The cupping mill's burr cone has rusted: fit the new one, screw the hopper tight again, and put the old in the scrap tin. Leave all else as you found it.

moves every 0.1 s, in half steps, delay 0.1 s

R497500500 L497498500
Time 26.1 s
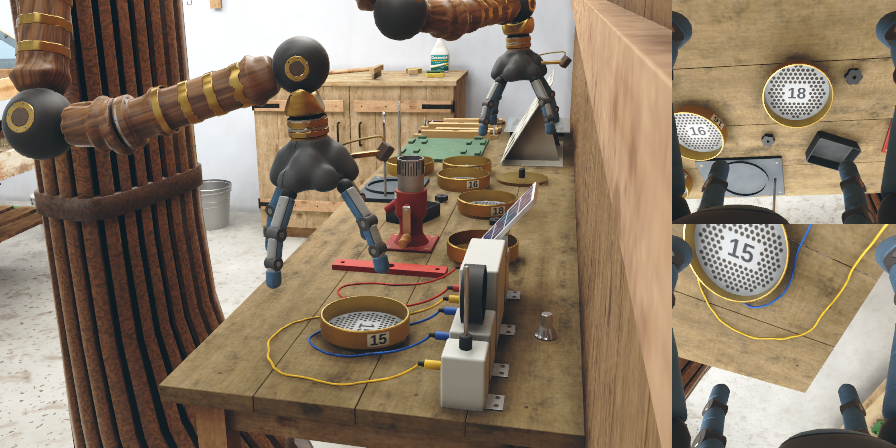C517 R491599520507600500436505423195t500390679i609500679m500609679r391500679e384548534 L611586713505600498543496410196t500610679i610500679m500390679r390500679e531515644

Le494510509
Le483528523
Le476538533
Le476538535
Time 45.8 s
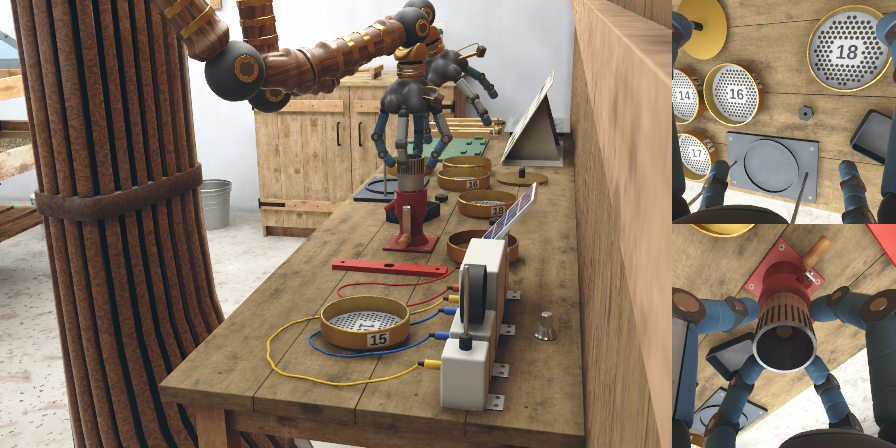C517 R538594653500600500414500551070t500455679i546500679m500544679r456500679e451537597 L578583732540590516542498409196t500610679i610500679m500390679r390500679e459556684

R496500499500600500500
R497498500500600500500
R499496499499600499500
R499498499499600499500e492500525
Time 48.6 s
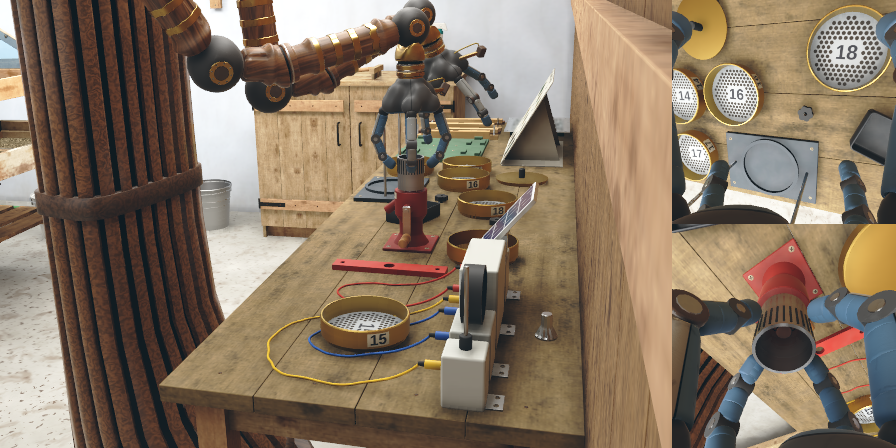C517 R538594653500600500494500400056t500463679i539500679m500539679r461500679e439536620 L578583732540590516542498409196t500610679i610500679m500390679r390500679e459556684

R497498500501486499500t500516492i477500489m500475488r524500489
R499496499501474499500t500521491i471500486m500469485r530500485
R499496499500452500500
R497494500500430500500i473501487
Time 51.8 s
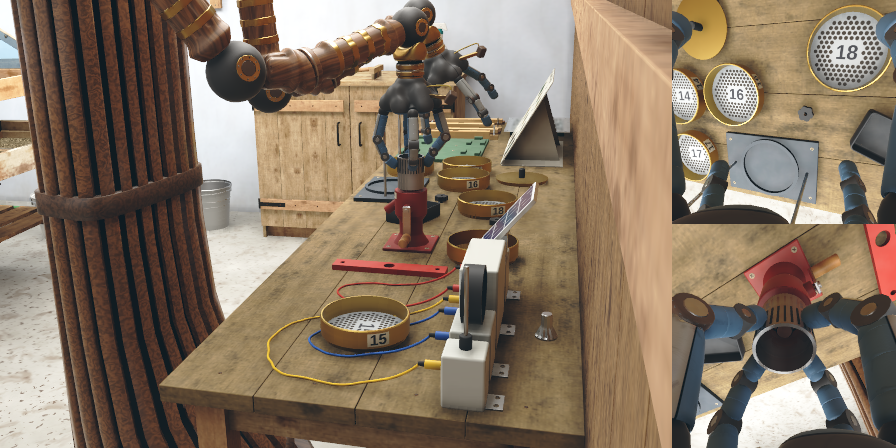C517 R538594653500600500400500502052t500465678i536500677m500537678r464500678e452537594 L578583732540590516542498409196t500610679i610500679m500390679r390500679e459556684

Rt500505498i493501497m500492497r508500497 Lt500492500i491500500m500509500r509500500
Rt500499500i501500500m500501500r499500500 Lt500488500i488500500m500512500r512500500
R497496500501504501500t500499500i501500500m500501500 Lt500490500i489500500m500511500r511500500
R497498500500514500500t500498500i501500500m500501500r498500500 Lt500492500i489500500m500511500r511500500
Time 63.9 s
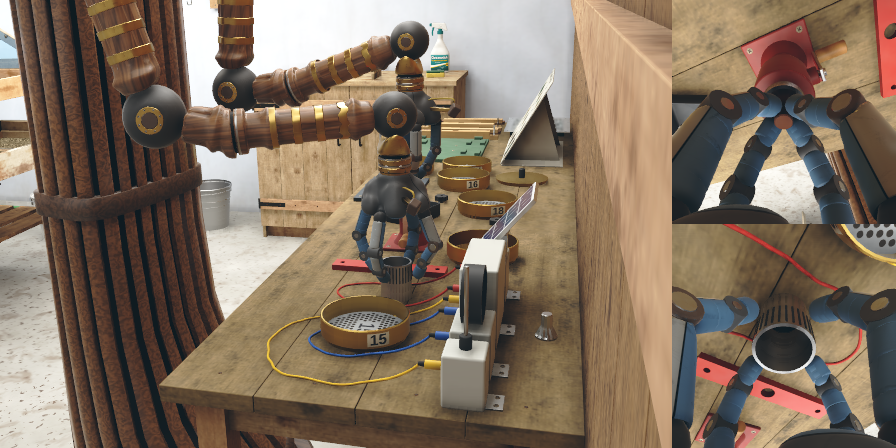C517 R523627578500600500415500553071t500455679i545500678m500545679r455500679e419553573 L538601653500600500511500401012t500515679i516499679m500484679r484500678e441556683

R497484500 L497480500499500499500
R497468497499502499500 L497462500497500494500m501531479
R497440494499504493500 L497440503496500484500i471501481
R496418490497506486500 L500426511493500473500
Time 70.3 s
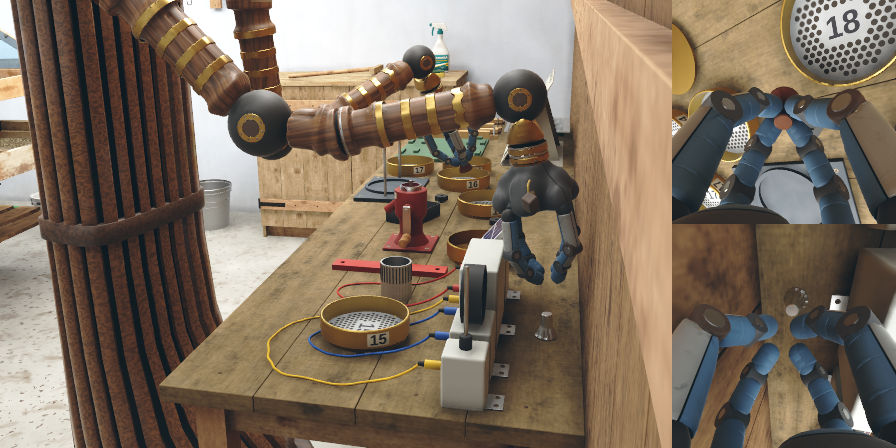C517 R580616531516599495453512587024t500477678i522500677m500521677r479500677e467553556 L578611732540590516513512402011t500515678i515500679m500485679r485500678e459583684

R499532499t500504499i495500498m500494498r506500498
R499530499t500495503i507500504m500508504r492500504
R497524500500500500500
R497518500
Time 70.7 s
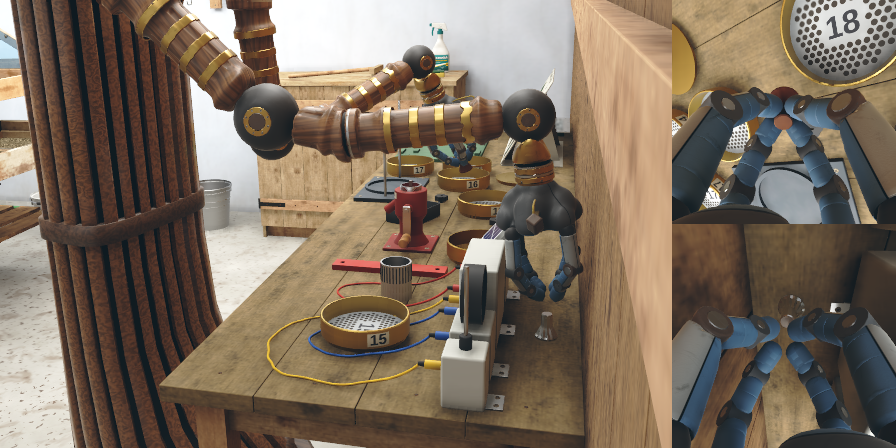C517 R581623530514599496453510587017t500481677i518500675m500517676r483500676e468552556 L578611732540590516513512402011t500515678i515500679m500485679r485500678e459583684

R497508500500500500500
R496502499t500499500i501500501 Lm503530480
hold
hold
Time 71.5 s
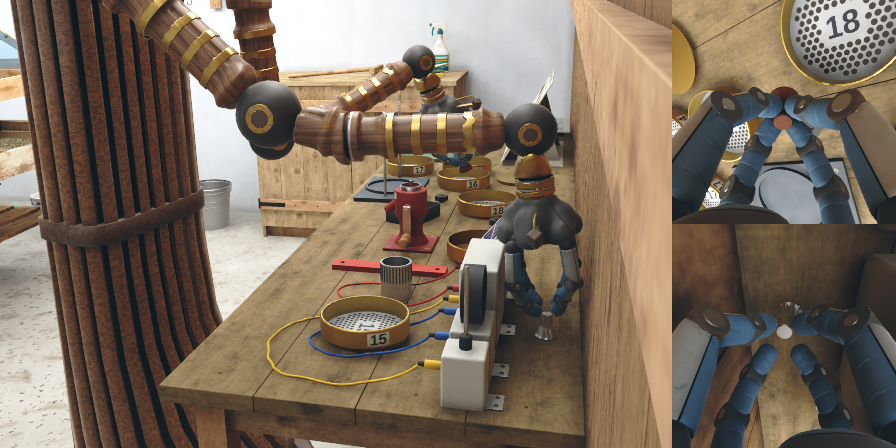C517 R581628530512599497452509588028t500476679i524500679m500523679r477500679e470551556 L578611733540590516513512402011t500515678i515500679m500485679r485500678e459583684

R497518500501500504500
R496512499501500504500
R494506500
hold
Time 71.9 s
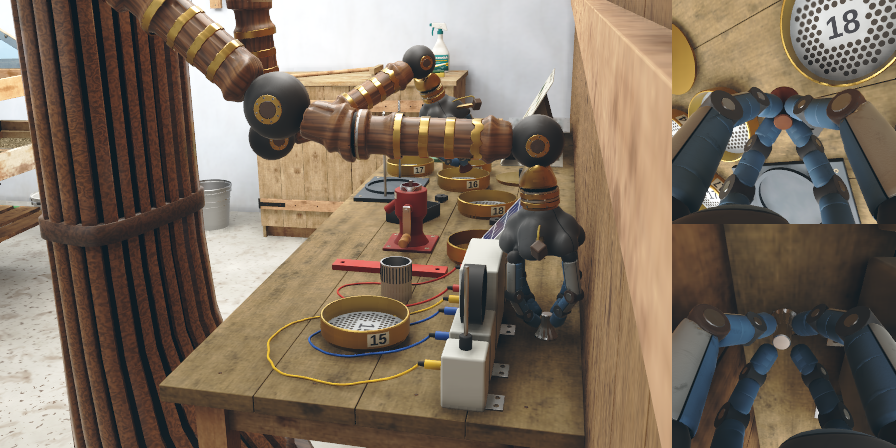C517 R580632530508600498452506588028t500476679i524500679m500523679r477500679e473547555 L578611732540590516513512402011t500515678i515500679m500485679r485500678e459583684

hold
hold
R500500500t500502500i497500500m500498500r502500500
R500502500501500501500t500505500i495500500m500496500r505500500
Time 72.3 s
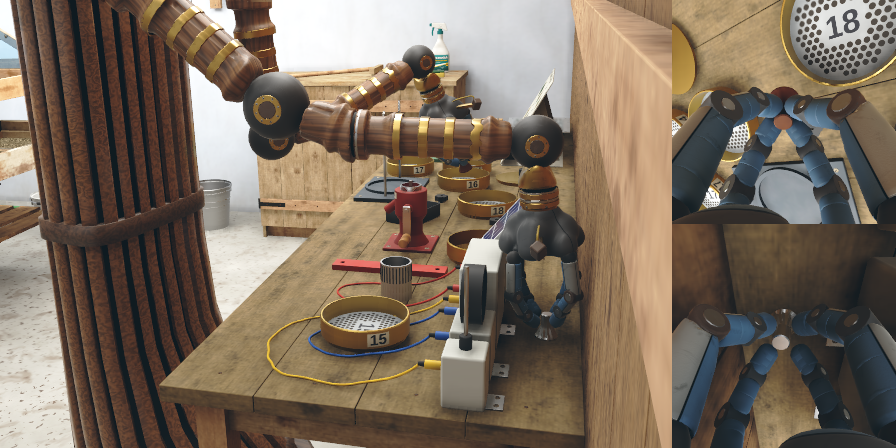C517 R580632531508600498452506588027t500477679i524500679m500523679r477500679e473547555 L578611733540590516513512402011t500515678i515500679m500485679r485500678e459583684

Ri495500500m500495500
R497500500t500505500i494500500m500495500r505500500
Rt500505500i494500500m500495500r505500500
R496496499t500505500i494500500m500495500r505500500
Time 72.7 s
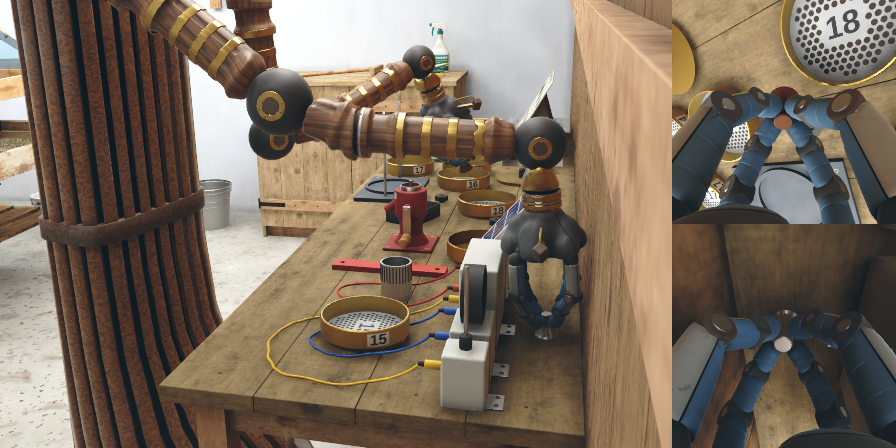C517 R581633531508600498452505588016t500482679i518500680m500518679r482500679e474546555 L578611732540590516513512402011t500515678i515500679m500485679r485500678e459583684

R496490499499500499500t500499500i499500499m500497500r501500500
R497484500499500496500t500504497i492500495m500493496r508500496
R497474500497500492500t500509494i485500491m500486491r514500491
R497464500496500490500t500513493i481500489m500482489r519500489
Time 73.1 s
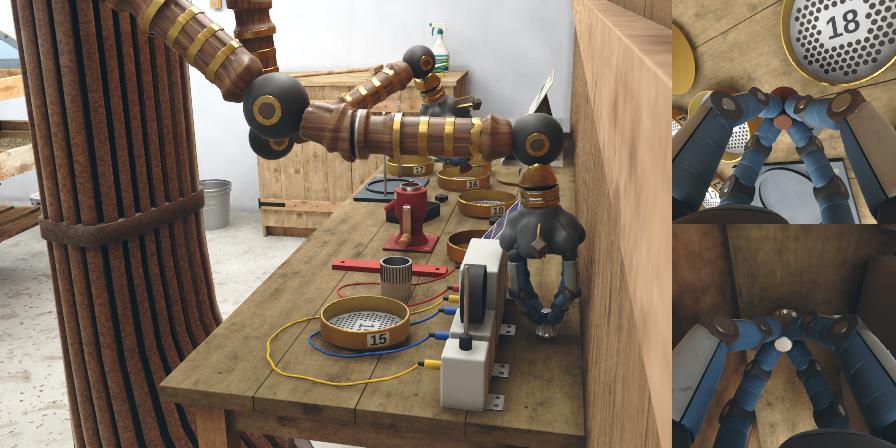C517 R581630531511599497452508588013t500483679i516500679m500516679r484500679e471549555 L578611732540590516513512402011t500515678i515500679m500485679r485500678e459583684

R496452499497500492500m500484490
R497442500499500493500r517500490
R497440500499500490500r517499490e486516509
R494436500496500487500e479522513
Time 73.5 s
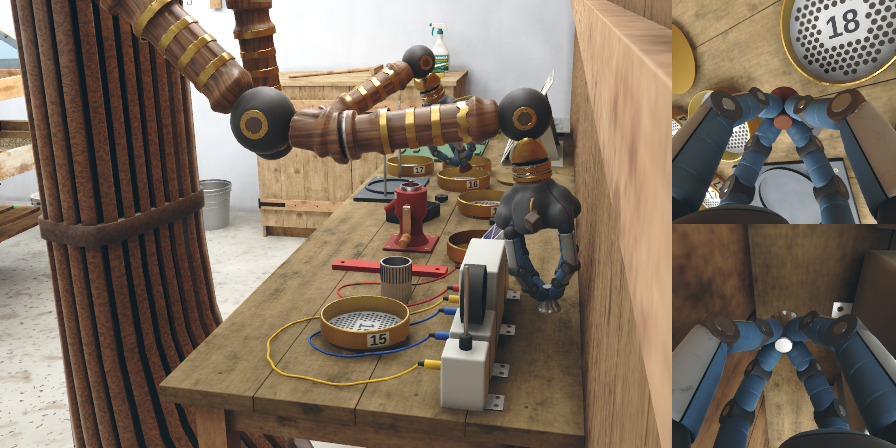C517 R581619531517598495453513587012t500484678i516500679m501516678r484500679e467553556 L578611733540590516513512402011t500515678i515500679m500485679r485500678e459583684

R489420503494500483500
R484402510496500479500
R479398518496500479500
R473404530497500480500
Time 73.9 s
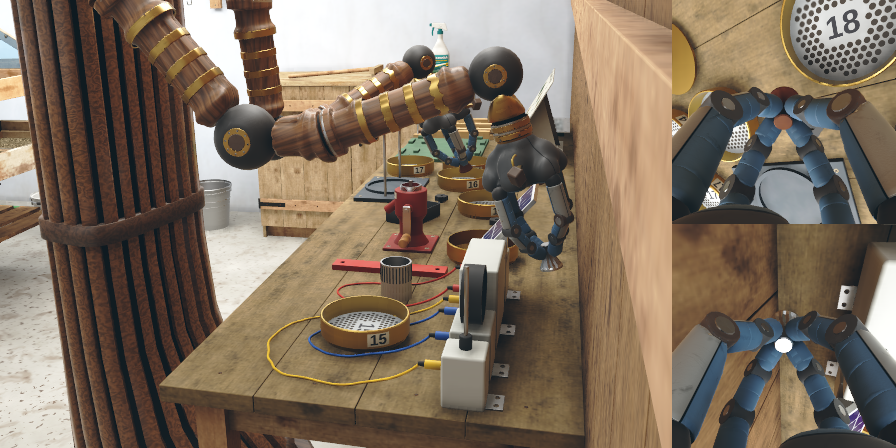C517 R578598533533594491456524587012t500484678i516500679m501516678r484500679e457562559 L578611733540590516513512402011t500515678i515500679m500485679r485500678e459584684

R466420551500498483500
R461438571501498487500
R456452584506498491500
R454462589507498493500
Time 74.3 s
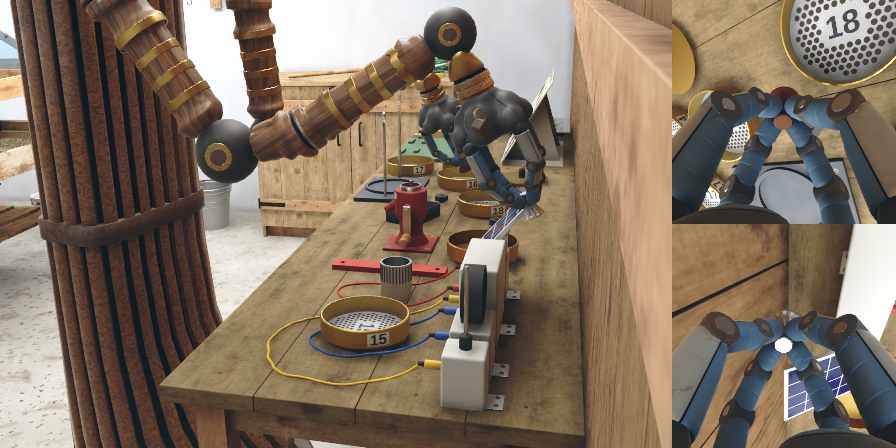C517 R571583547543590492458528587012t500484678i516500679m501516678r484500679e448568564 L578611733540590516513512402011t500515678i515500679m500485679r485500678e459584684

R454470592507498496500
R458476593508498497500
R462482598508498500500m498484491r517498490e482510533
R464488599510498501500
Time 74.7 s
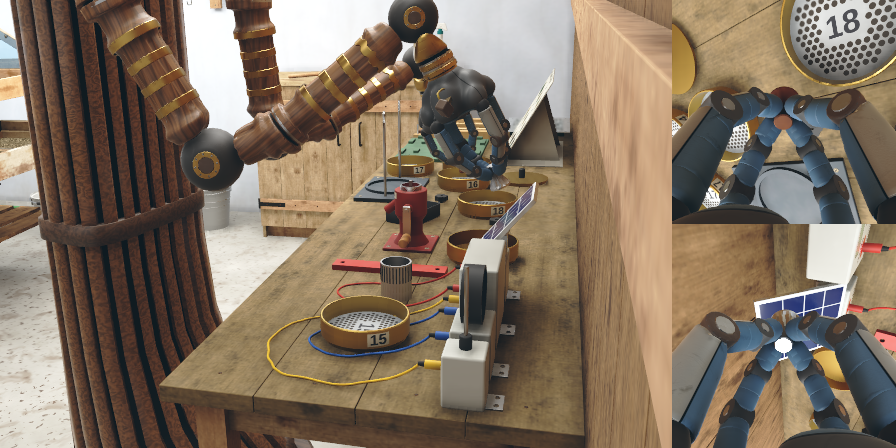C517 R562577565547588497458525587012t500484678i516500679m501516678r484500679e443572569 L578611733540590516513512402011t500515678i515500679m500485679r485500678e459584684

R466496602508496503500
R469500602507496504500
R469502602509498506500
R471502600509498506500
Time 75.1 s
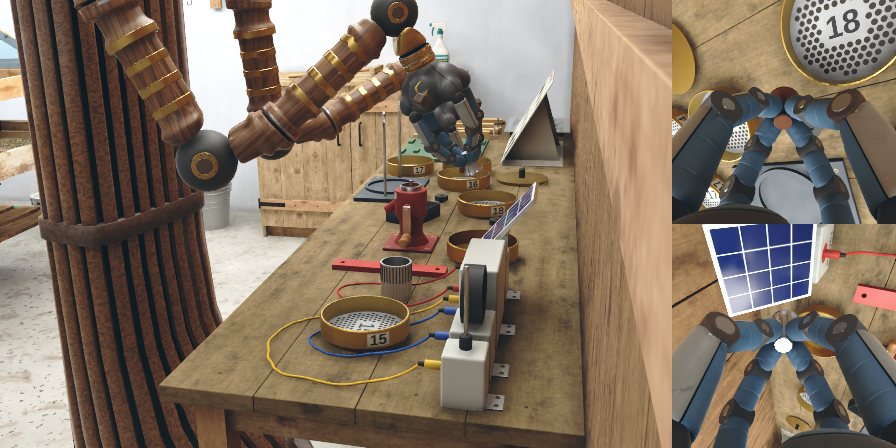C517 R555577591544590503456518588012t500484678i516500679m500516678r484500679e439574576 L578611733540590516513512402011t500515678i515500679m500485679r485500678e459583684

R471502600507498507500
R471504600506498508500
R472508602506498511500
R473510600504498513500
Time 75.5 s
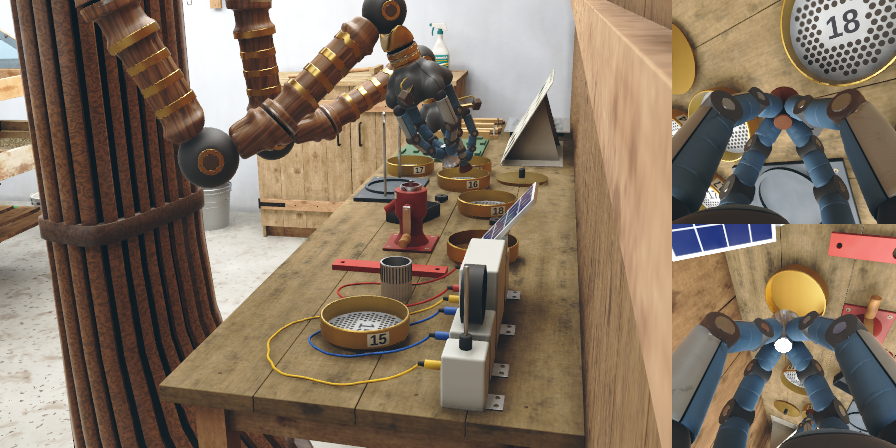C517 R548579614538592508454512588012t500484678i516500679m500516678r484500679e440573582 L578611733540590516513512402011t500515678i515500679m500485679r485500678e459583684

R473512600501498516500
R472514599499500518500
R471518600497500520500e530478547
R473516595497498520500e528476548
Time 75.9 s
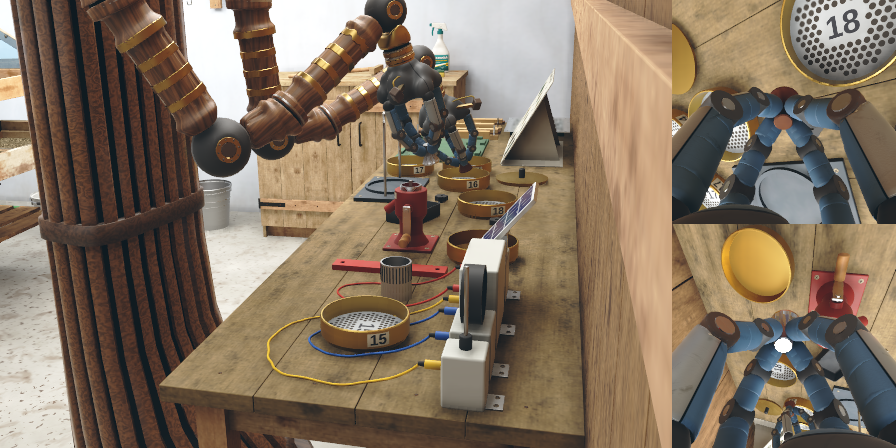C517 R543582634527596507453507588012t500484678i516500679m500516678r484500679e444570588 L578611732540590517513512402011t500515678i515500679m500485679r485500678e459583684

R480512565497498514500
R489510534499500510500
R492510523500500508500
R493506524499500507500e525486497
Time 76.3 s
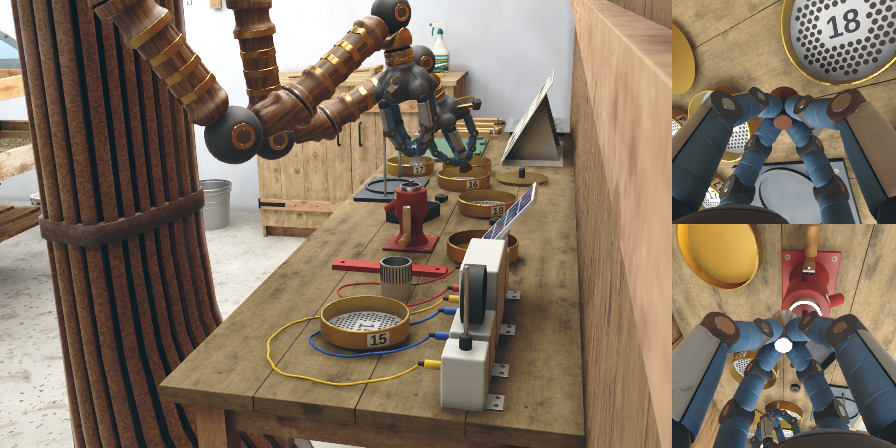C517 R539586648516599504452504588012t500484678i516500679m500516678r484500679e450566596 L578611733540590516513512402011t500515678i515500679m500485679r485500678e459583684

R492508525499500507500e541480470
R493510521497500508500e542478469
R493514516497500508500e532480484
R494526509496500510500e524484499
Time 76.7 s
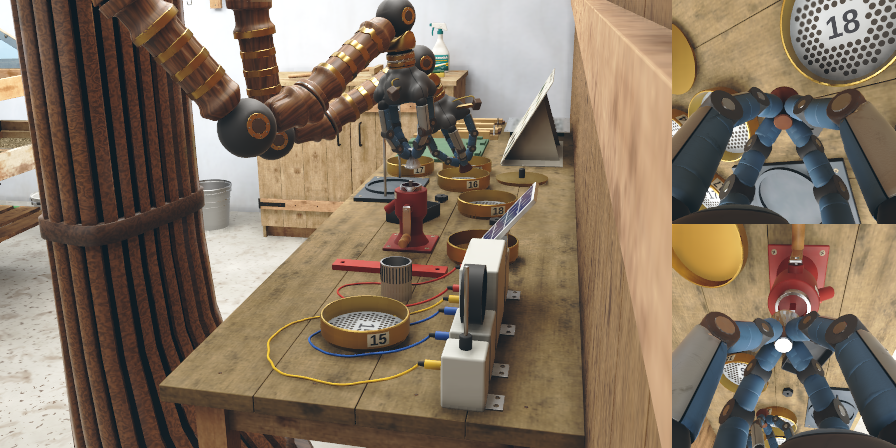C517 R538588652511599502452504588012t500484678i516500679m500516678r484500679e456563592 L578611732540590516513512402011t500515678i515500679m500485679r485500678e459583684

R497532503494500511500
R497518500497500508500
Lt501480487i471502480m501530480r528500481
hold
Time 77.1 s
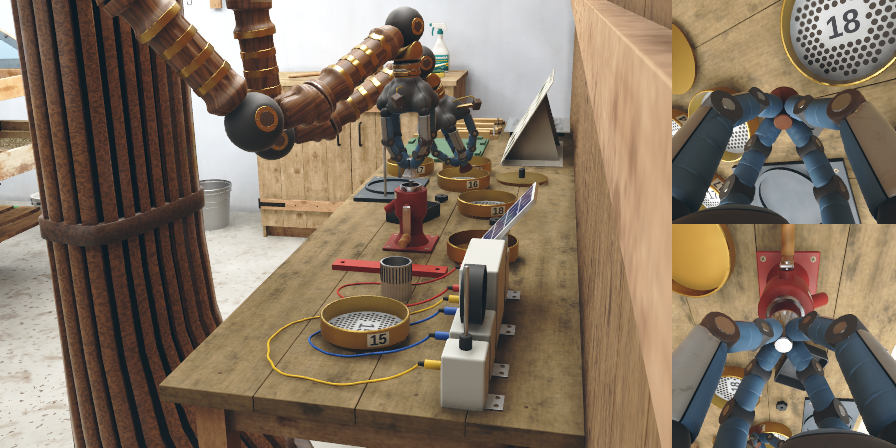C517 R538593653504600499452503588012t500484678i516500679m500516678r484500679e459560592 L578611733540590516513512402011t500515678i515500679m500485679r485500678e459583684

hold
R499504499500500497500
R497510500499500496500
R496512499
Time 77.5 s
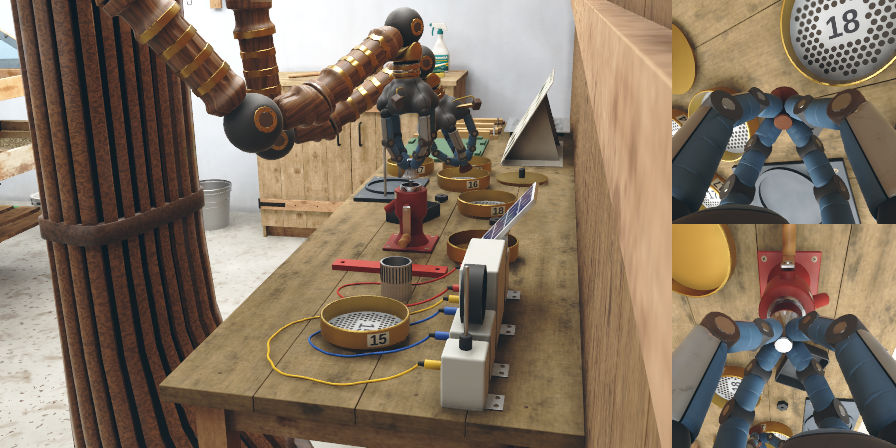C517 R538594653505600499452504588012t500484678i516500679m500516678r484500679e459560592 L578611732540590516513512402011t500515678i515500678m500485679r485500678e459583684

R496510499
R497508500r517497490
R497506500
hold
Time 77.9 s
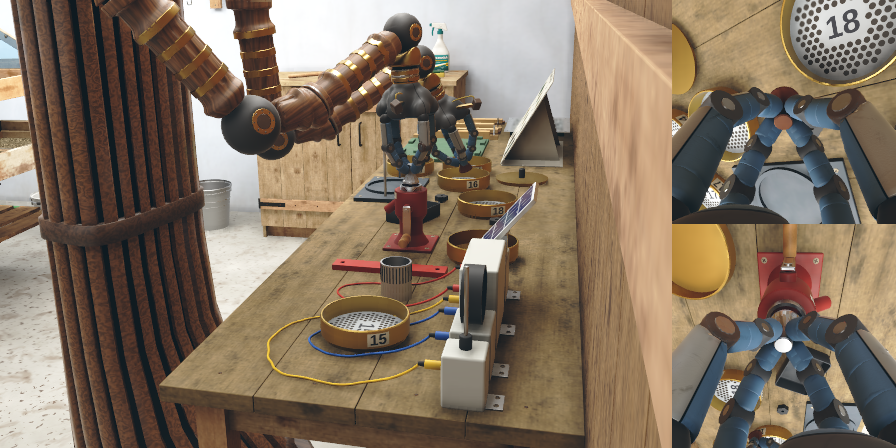C517 R538597653505600498452504588012t500484678i516500679m500516678r484500679e458561592 L578611733540590516513512402011t500515678i515500678m500485679r485500678e459583684

hold
hold
R497502500
R497508500
R497510497
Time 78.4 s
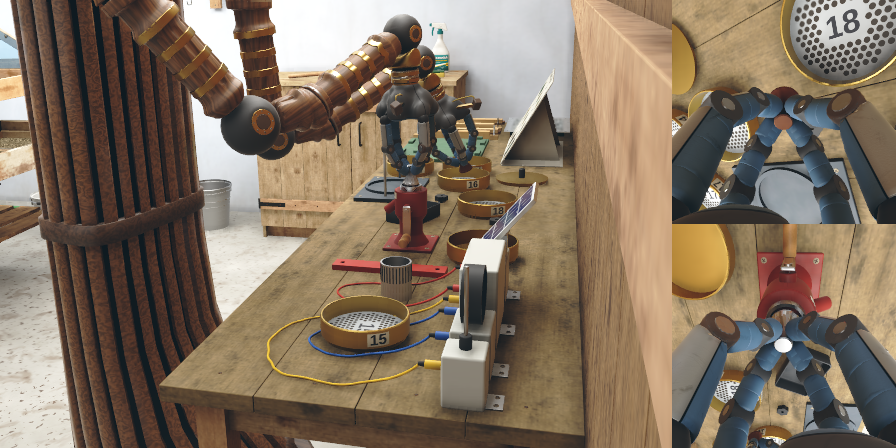C517 R538598653505600498452504588012t500484678i516500679m500516678r484500679e457562592 L578611733540590516513512402011t500515678i515500678m500485679r485500678e459583684

R497510497
R497510500
R497508500
hold
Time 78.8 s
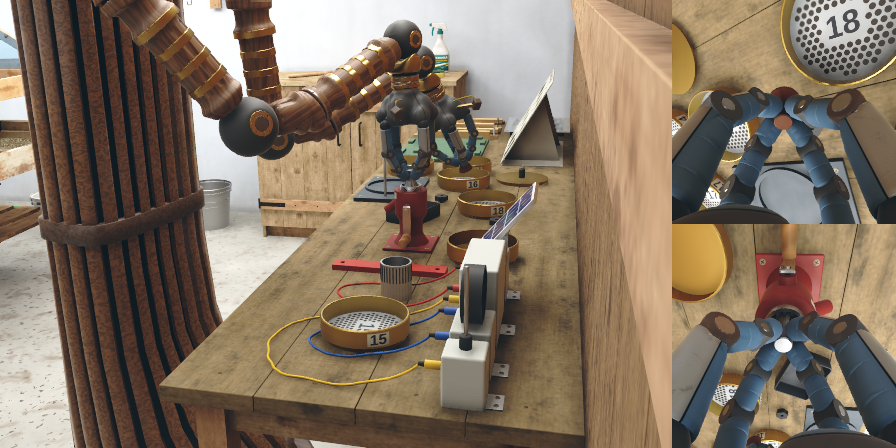C517 R538600653505600498452504588012t500484678i516500679m500516678r484500679e457562592 L578611733540590516513512402011t500515678i515500678m500485679r485500678e459583684

hold
R499502499500498500500t500506497i491500495m500492496r509499495
R499500499500496500500t500499500i499500500m500499500r501500500
R499500499500494500500i501500500m500501500r499500500
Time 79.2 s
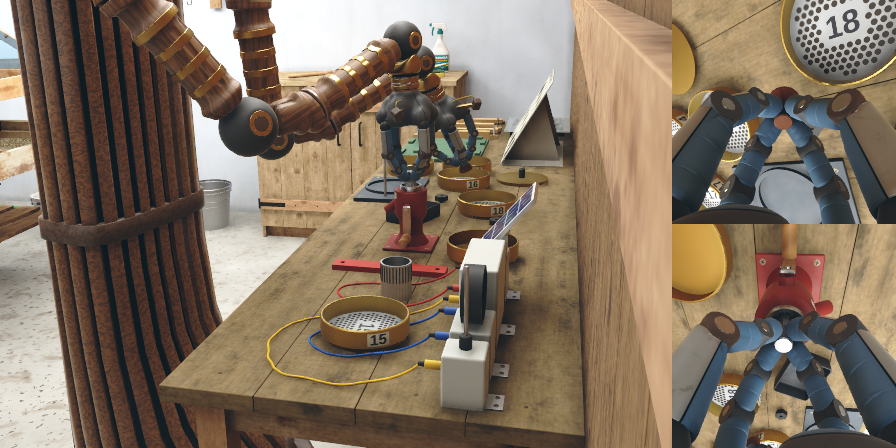C517 R538600653505600498451504587013t500484678i516500679m500516678r484500679e457562592 L578611733540590516513512402011t500515678i515500678m500485679r485500678e459583684

R499500499500494500500t500498500i501500500m500501500r499500500
R499500499500496500500i502500499m500502499r498500499
R496496499500496500500t500497499i502500499m500502499r497500499
R496482499t500492500i510500500m500509500r491500500
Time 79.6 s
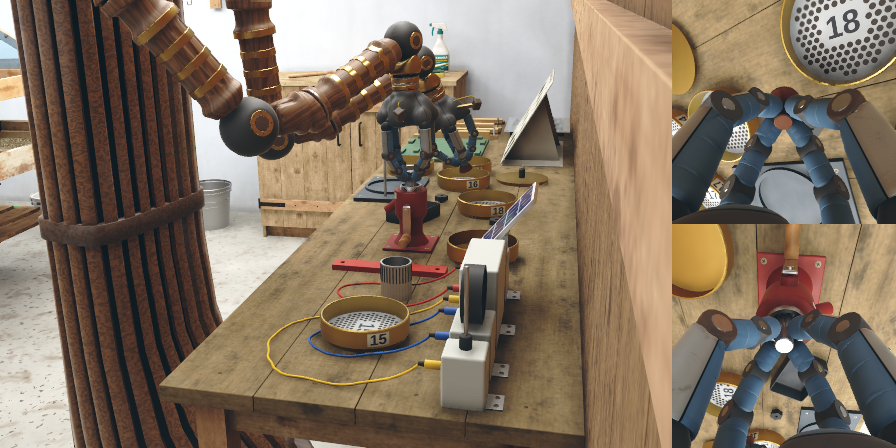C517 R538600653505600498447504585018t500481678i519500679m500519678r482500678e457562591 L578611733540590516513512402011t500515678i515500678m500485679r485500678e459583684

R496466499501498496500t500486500i515500500m500514500r486500500
R494446494506496489500t500483501i518500501m500518501r483500501
R491438483510492482500t500482500i518500500m500519500r481500500
R486452458511490475500t500484500i517500500m500517500r482500500
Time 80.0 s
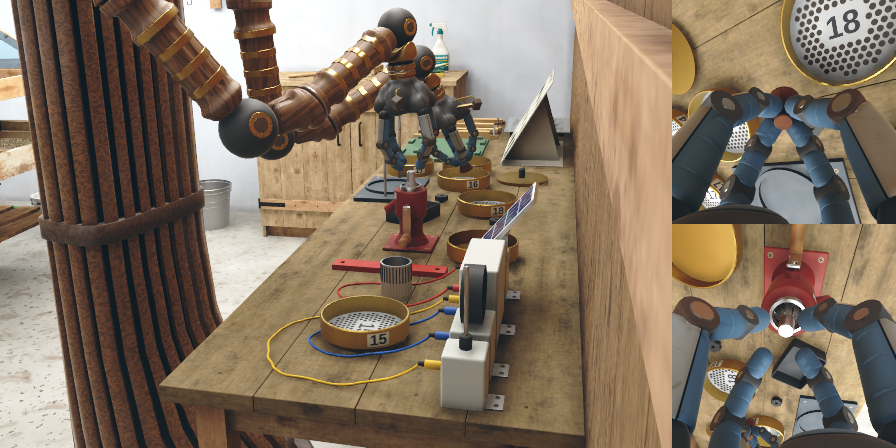C517 R537590652514599503445505583054t500463679i536500679m500536679r464500679e455564589 L578611733540590516513512402011t500515678i515500678m500485679r485500678e459583684

R481476434511488472500m500512500r488500500
R477492415508486472500
R477502407506484472500
R476510405500484475500
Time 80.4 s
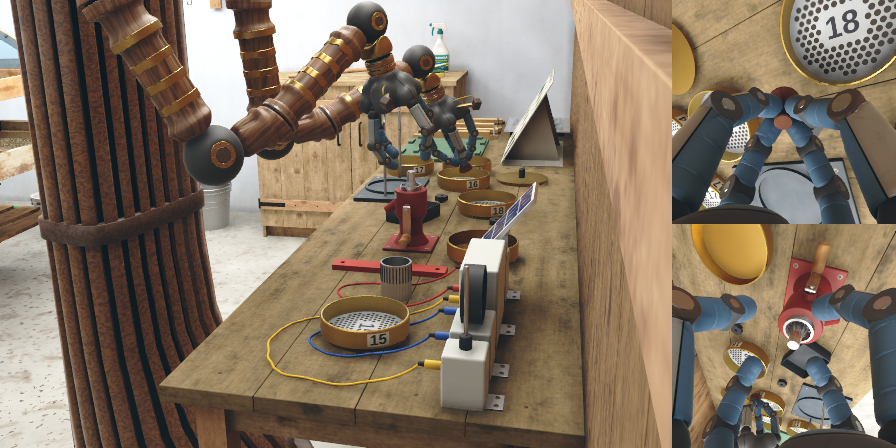C517 R534587635534593513438512577076t500452679i548500679m500547679r453500679e435575578 L578611732540590516513512402011t500515678i515500678m500485679r485500678e459583684

R477516404494486480500
R478520402490486487500
R480524404486484494500
R480528407486484503500
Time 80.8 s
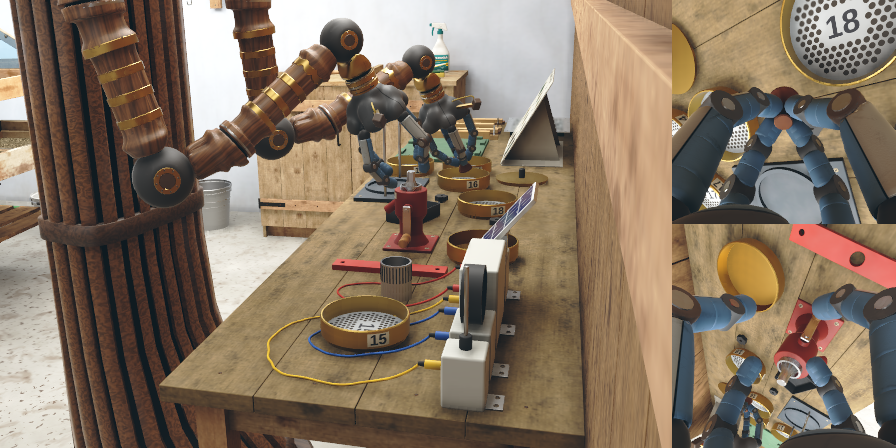C517 R530591613542590512430523568076t500452679i548500679m500548679r453500679e416581575 L578611733540590516513512402011t500515678i515500678m500485679r485500678e459583684

R481532408484486510500
R481534408483488517500
R484536411485488524500
R486540418487488527500
